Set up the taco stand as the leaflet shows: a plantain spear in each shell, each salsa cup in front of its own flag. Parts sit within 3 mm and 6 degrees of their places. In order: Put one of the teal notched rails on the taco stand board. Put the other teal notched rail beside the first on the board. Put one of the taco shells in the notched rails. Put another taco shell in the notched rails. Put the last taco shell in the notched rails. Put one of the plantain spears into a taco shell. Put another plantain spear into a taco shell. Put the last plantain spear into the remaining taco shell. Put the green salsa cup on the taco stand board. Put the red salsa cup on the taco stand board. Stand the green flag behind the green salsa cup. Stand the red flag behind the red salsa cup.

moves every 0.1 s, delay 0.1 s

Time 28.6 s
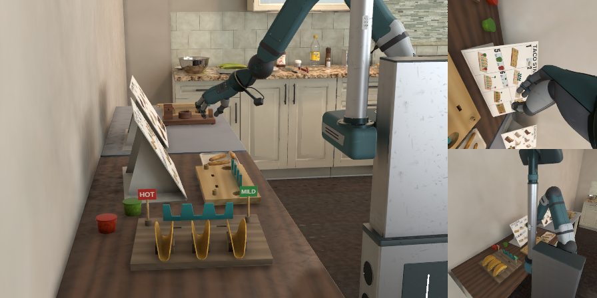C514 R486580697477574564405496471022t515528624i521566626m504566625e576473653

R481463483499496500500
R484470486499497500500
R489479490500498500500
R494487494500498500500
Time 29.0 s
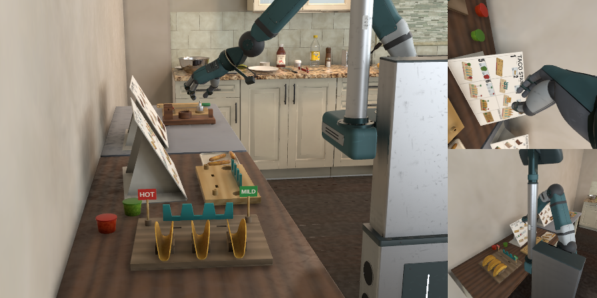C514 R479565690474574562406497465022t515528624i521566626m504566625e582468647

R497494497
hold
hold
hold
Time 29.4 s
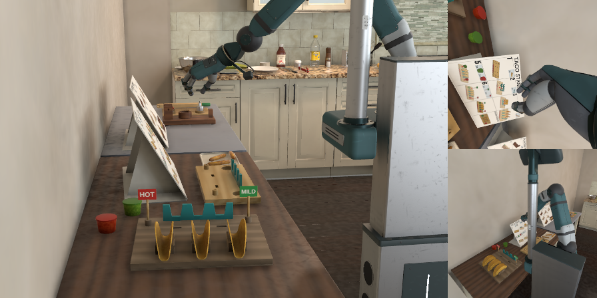C514 R478562689474574562407497464022t515528624i521566626m504566625e583467646

B502500501
B507500502
B515500504
B524500507
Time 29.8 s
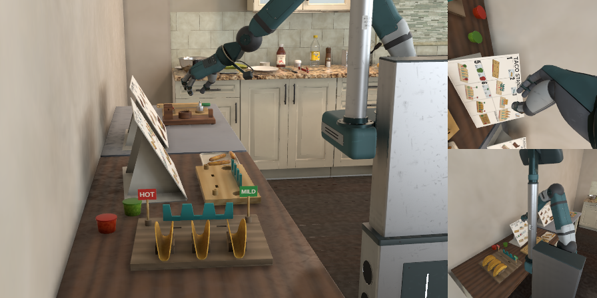C514 R477562690473574562407497464022t515528624i521566626m504566625e582467647

B533500509
B540500511
B546501512
B552501514
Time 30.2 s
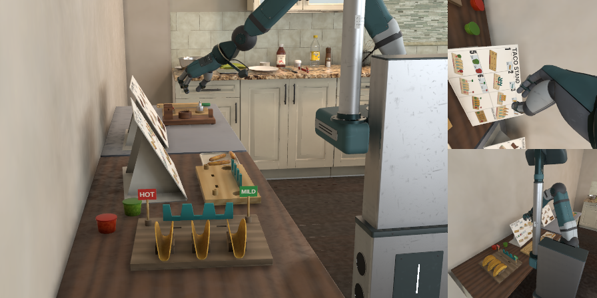C514 R473563701472574561408497461022t515528624i521566626m504566625e580467659

R500500500 B558501514
B563501515
B567501517
B569501518
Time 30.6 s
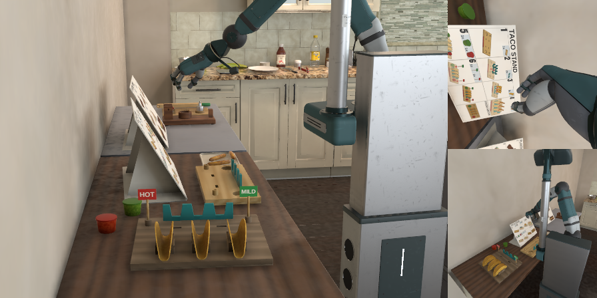C514 R465563720469574560410497457022t515528624i521566626m504566625e574467682

B570501518
B571501518
B571501519
B570501518
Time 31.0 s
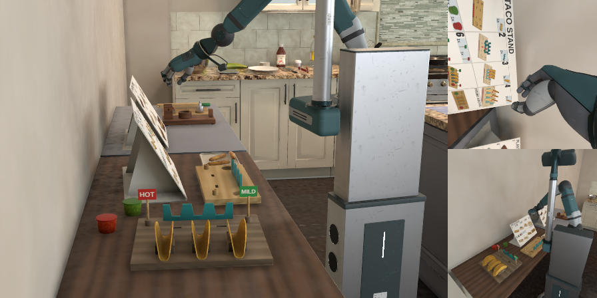C514 R455562741466574558412497452022t515528624i521566626m504566625e566467709

B567501517
B564501517
B559501516
B555501514
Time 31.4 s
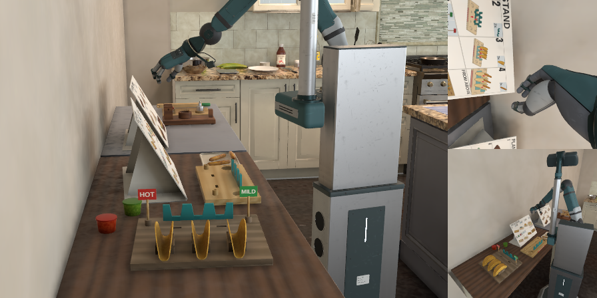C514 R444563760463574556415497448022t515528624i521566626m504566625e556467735

B549501512
B542501510
B534501508
B526500505
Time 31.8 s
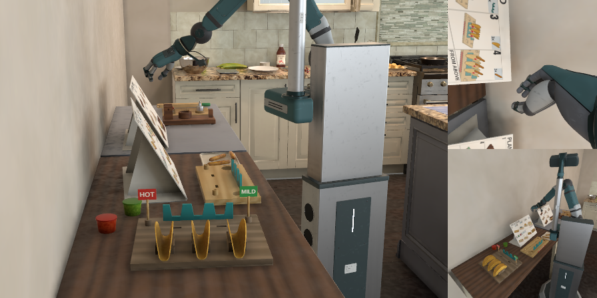C514 R435563774461574554417497444022t515528624i521566626m504566625e548467753

B519500503
B511500503
B503500504
B499500510
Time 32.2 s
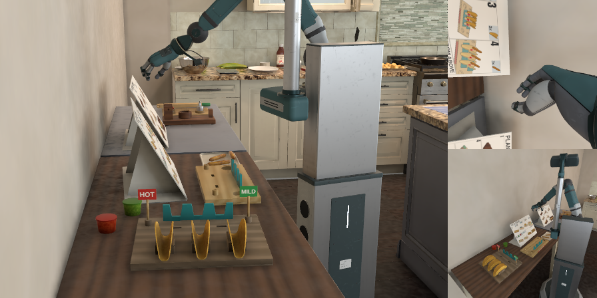C514 R432563779460574554418497444022t515528624i521566626m504566625e545467761

B499500521
R500500500 B500500533
B500500543
R500500499 B500500553
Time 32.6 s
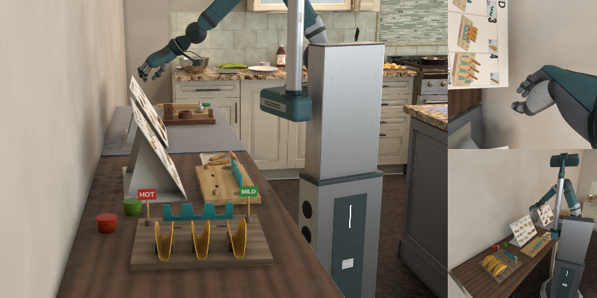C514 R430563767456574551422497438022t515528624i521566626m504566625e544467758

B500500561
B500500568
R500500500 B500500573
B500500576
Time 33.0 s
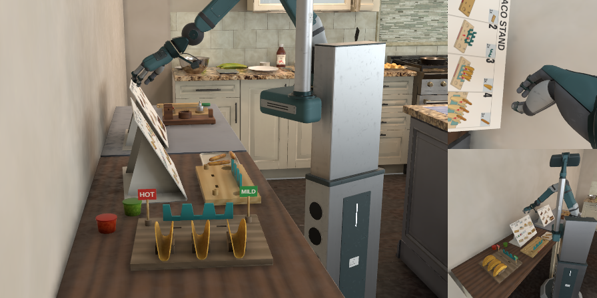C514 R429563737448574542435497424022t515528624i521566626m504566625e542467750

B500500578
B500500579
B500500577
B500500574
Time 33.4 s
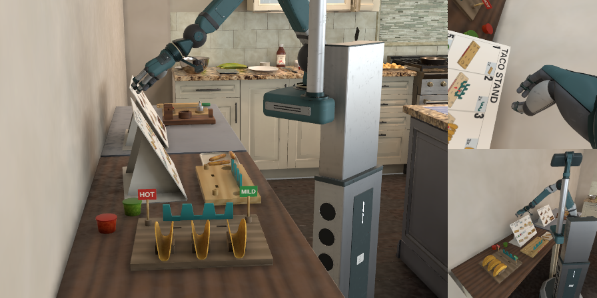C514 R434563700439574528455497411022t515528624i521566626m504566625e541468740

B500500569
B500500562
B500500554
B500500545
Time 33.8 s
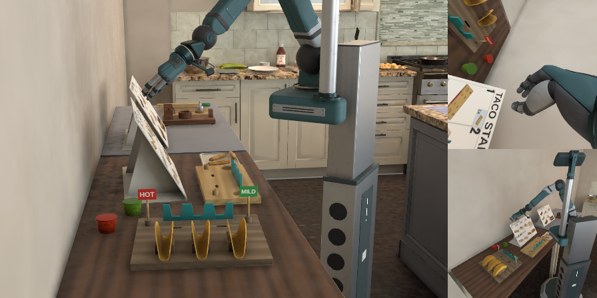C514 R446563670435574516473497404022t515528624i521566626m504566625e543468730

R500499501 B500500535
B500500523
R500500501 B500500512
R499500501
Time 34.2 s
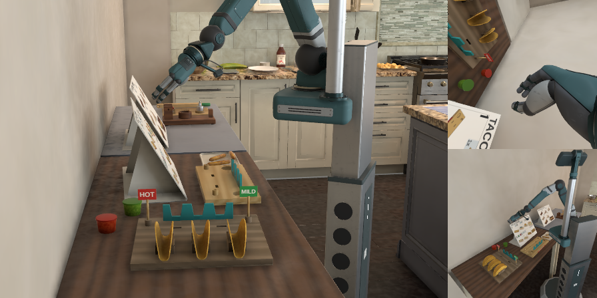C514 R453562657434574510482497402022t515528624i521566626m504566625e544467725

hold
hold
R501500500
hold
hold
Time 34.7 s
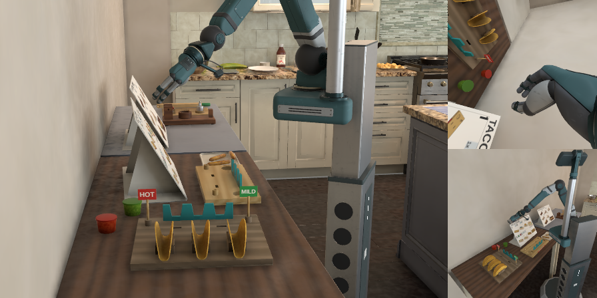C514 R454563657434574509482497402022t515528624i521566626m504566625e544467725

R500501500
R502505496500499500500
R505511492500498500500
R508521485500497500500
R512530478500495499500
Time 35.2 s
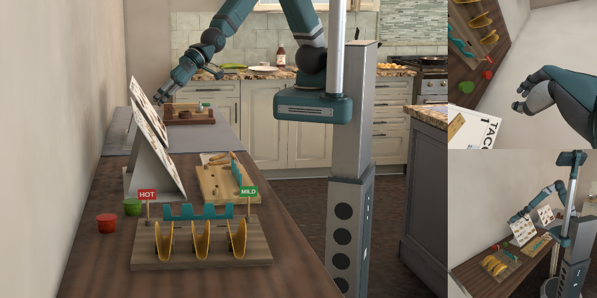C514 R454565656433574509484497401022t515528624i521566626m504566625e544468724

R514536474501495499500
R515538472501494499500
R516539472500494500500
R516539471500494500500
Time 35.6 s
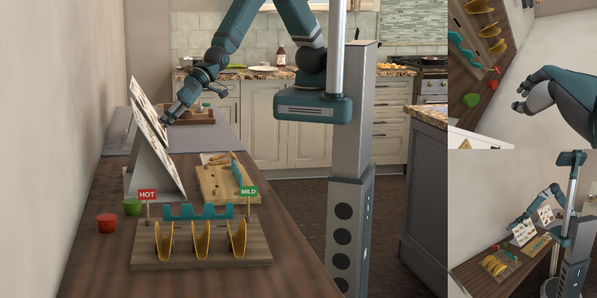C514 R460580645434575505491498400022t515528624i521566626m504566625e538475714

R516539471500494499500
R516539471500494499500
R517539472500494500500
R516538472500494500500
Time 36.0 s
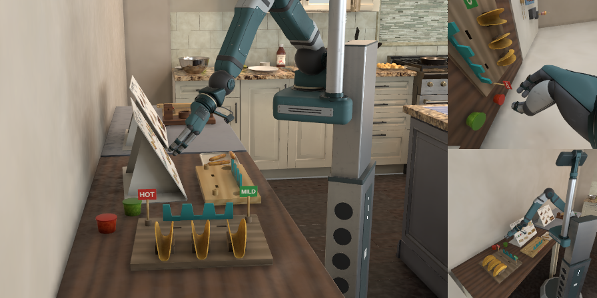C514 R466597633434575500499499400022t515528624i521566626m504566625e533485702

R515538473500495499500
R515537475500495499500
R512532480500496500500
R510526486500497500500
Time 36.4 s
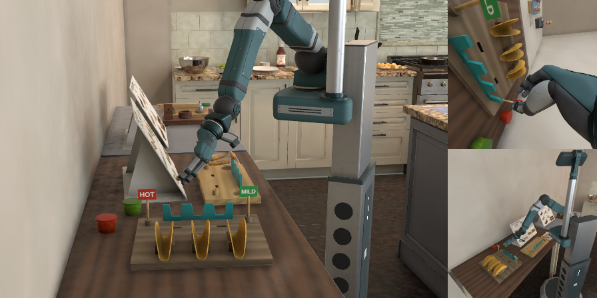C514 R472613621435576495507500400022t515528624i521566626m504566625e531498692

R507519491
R504512495
R502505498
hold
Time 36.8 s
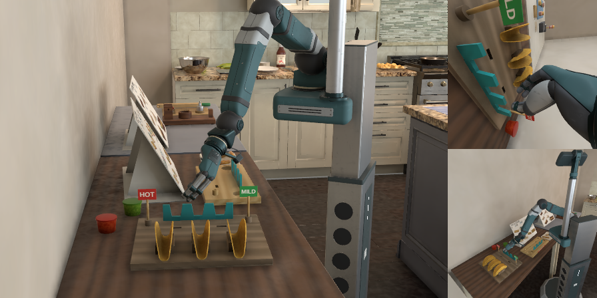C514 R474622617435576494509500400022t515528624i521566626m504566625e530505687

hold
hold
R500500500
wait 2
R499499504
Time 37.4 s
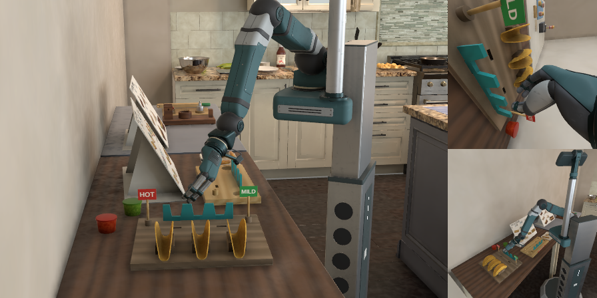C514 R475623617435576494510500400022t515528624i521566626m504566625e530505687

R498499508
R498500508500501500500
R498501506
hold
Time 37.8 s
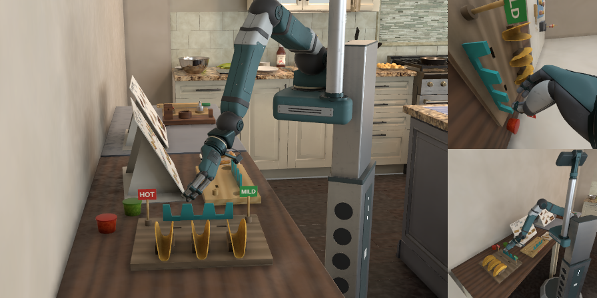C514 R474623620435576494508500400022t515528624i521566626m504566625e529504687

R500500502
hold
hold
hold
hold
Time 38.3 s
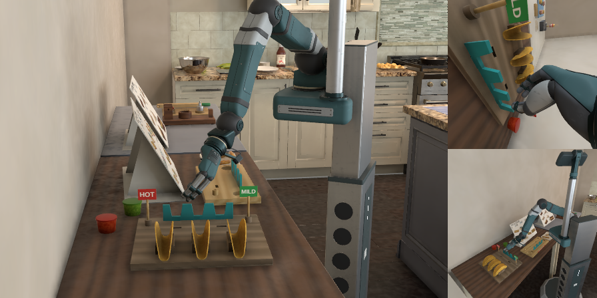C514 R474623620435576495508500400022t515528624i521566626m504566625e529504688

hold
R500506500
R500513500
R500518500
R500518500
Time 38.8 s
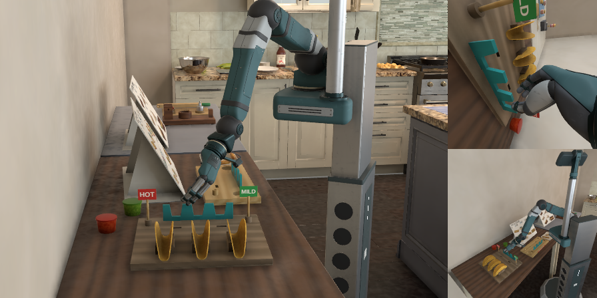C514 R474626620435576495508500400022t515528624i521566626m504566625e528507687

R500515500
R500511500
R500506500
hold
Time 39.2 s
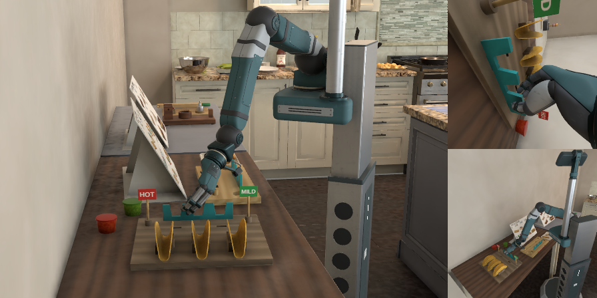C514 R474632620435576495508500400022t515528624i521566626m504566625e527512685

hold
Rt500505500i500494500m500495500
hold
Rt500505500i500494500m500495500
Rt500505500i500494500m500495500
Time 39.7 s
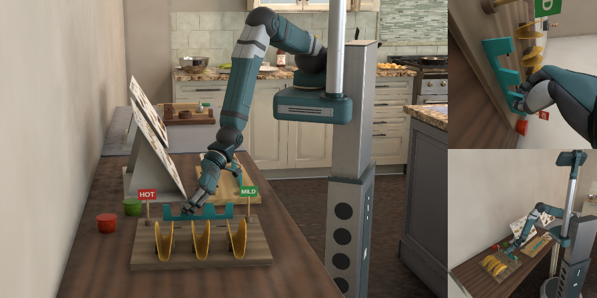C514 R474633620435576495508500400014t515532624i521561626m504562625e527512685

Rt500504500i500494500m500495500
Rt500505500i500493500m500495500
Rt500505500i500493499m500495500
Rt500500499i500498499m500494500
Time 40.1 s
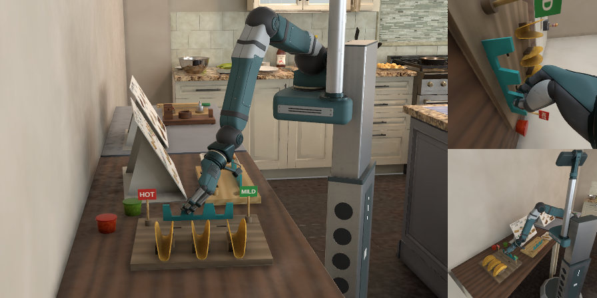C514 R474632620435576495508500400006t515535625i521555626m504556626e527512685

Rt501505498i500496498m500499499
Rt501510497i499494498m501499499
Rt501512497
Ri499493498m500499499
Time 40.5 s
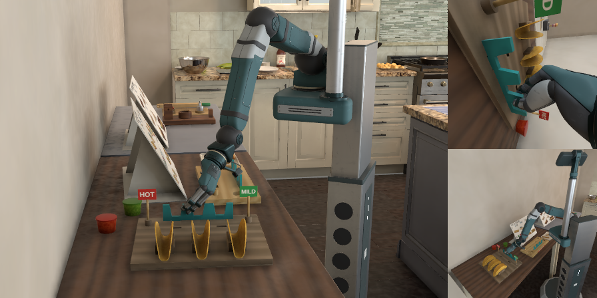C514 R474633620435576495508500400004t515536625i521554626m504555626e527512685

Rt501509497m500498498
Rm500497498
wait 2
R500494501
R500487501
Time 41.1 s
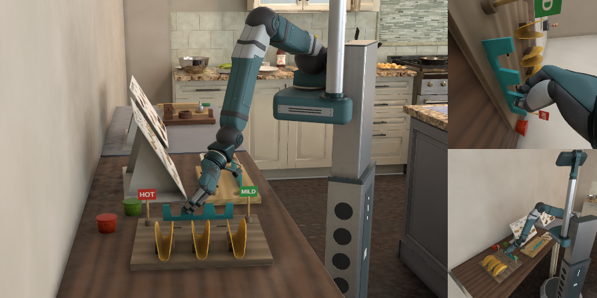C514 R474632620435576495508500400004t515536624i521554626m504556625e527512685

R501480505500500500500
R502476511500501500500
R503473523500502500500
R504473535500503500500
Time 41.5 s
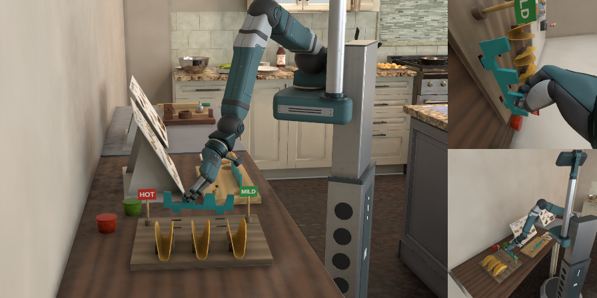C514 R474623623435576495507500400004t515536624i521554626m504555625e528505688

R505475542500504500500
R506476544500504500500
R506477544501504500500
R505477545501505500500
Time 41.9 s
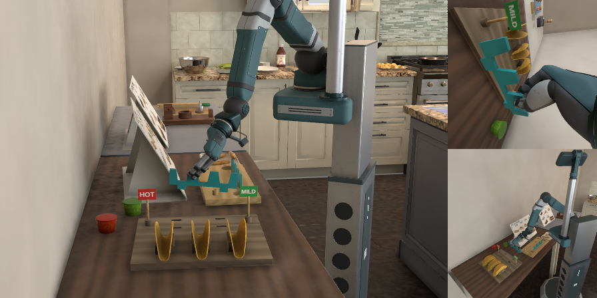C514 R477613641434575499502500400004t515536624i521554626m504555625e531492697

R505477546500505500500
R505478546500506500500
R505479545501506500500
R504480543501506500500
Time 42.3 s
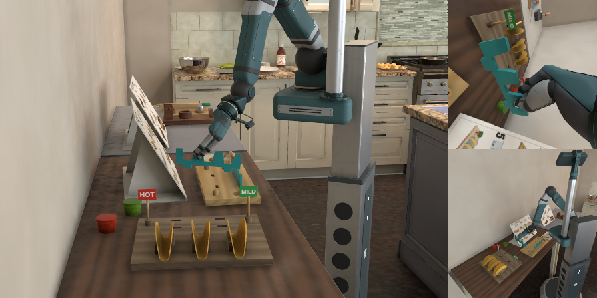C514 R480603660434575503494500400004t515536624i521554626m504555625e535480708

R503483537501505500500
R502486530501505500500
R501491521
R501495513500502500500
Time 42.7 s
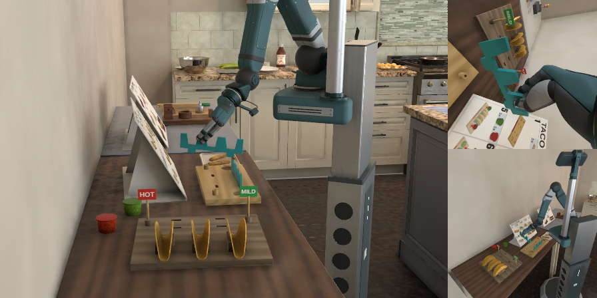C514 R482596674435575509487500401004t515536624i521554626m504555625e540472718

R500497507m500499499
hold
hold
hold
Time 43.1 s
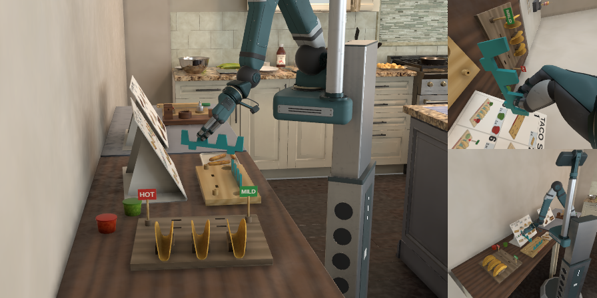C514 R482595677435575509486500401004t515536624i521554626m504556625e541470721

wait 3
B500500498
B500500490
B500500478
B500500467
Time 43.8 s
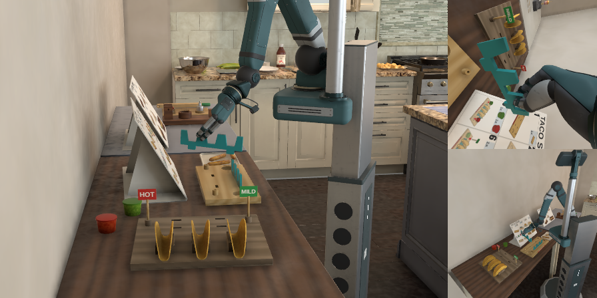C514 R482595678435575510485500401004t515536624i521554626m504556625e541470721

R499500501 B500500457
B500500447
R500500501500500500500 B500500438
B500500432
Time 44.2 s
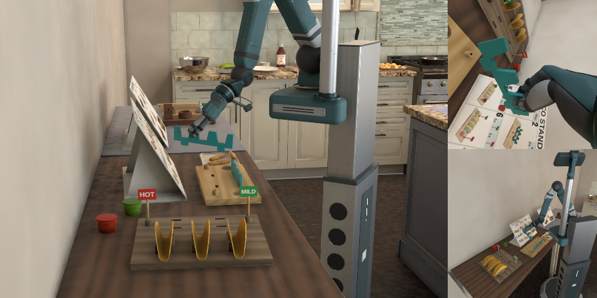C514 R474595691437575518473500404004t515536624i521554626m504556625e538470727

B500500427
B500500423
R500500501 B500500421
B500500421
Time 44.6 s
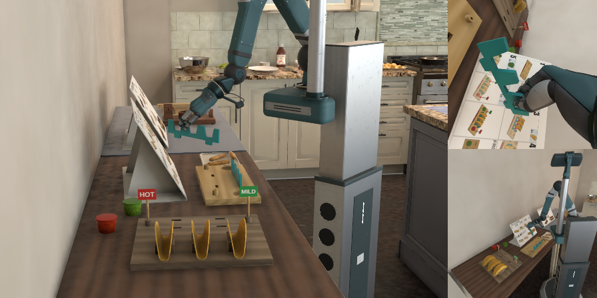C514 R466595717442575532453500412004t515536624i521554626m504556625e536470738

B500500423
B500500426
B500500430
B500500437
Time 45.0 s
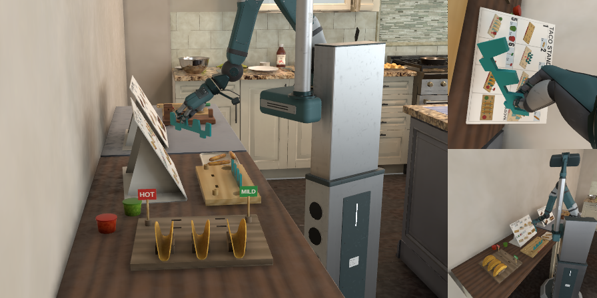C514 R463595746451575544433500425004t515536624i521554626m504556625e537470750

R500499500 B500500445
B500500454
B500500463
R500500499 B500500474
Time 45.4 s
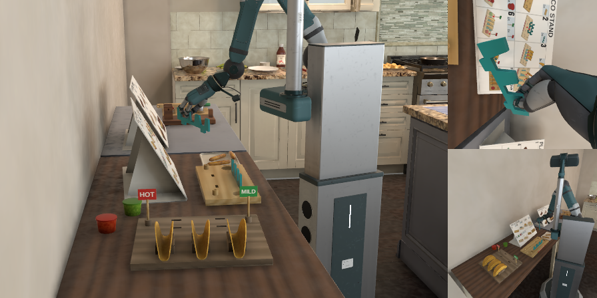C514 R465595767459575552422500438004t515536624i521554626m504556625e539470759

B500500486
R500500499 B498500495
B493500498
B485500497
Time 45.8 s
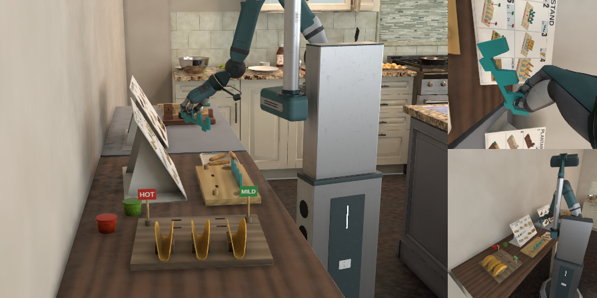C514 R467595773462575554419500442004t515536624i521554626m504556625e540470761

B476500493
B467500490
B460500488
B453501486
